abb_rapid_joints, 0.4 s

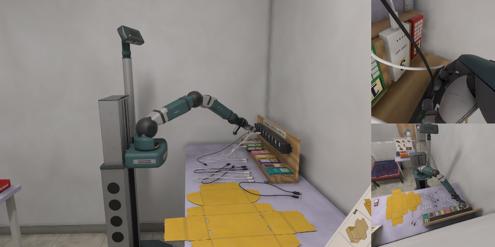R joints -36 62 60 -9 -73, 757 474 147, 88 -7 -48, 7 100 -2, 13, tips 19 27 107, 18 64 108, 6 45 63. Torso joints 590. Base. Camera 285 -1302 580, -2 98 -20, 100 1 -3
MoveAbsJ [-36.1,62.1,59.8,-8.6,-73.1], vmax, fine, tool0;
g_MoveTo 12.7;
Set_thumb [19.2,26.9,107.1];
Set_index [18.2,63.9,108.0];
Set_middle [6.5,45.2,62.6];
Set_torso [589.6];
Set_base [0.0,0.0,0.0];

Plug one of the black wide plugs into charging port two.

MoveAbsJ [-37.0,60.7,68.4,-23.4,-77.7], vmax, fine, tool0;
g_MoveTo 12.1;
Set_thumb [18.2,27.6,107.2];
Set_index [17.2,65.9,108.0];
Set_middle [6.5,42.9,70.0];
Set_base [-0.1,0.0,0.0];
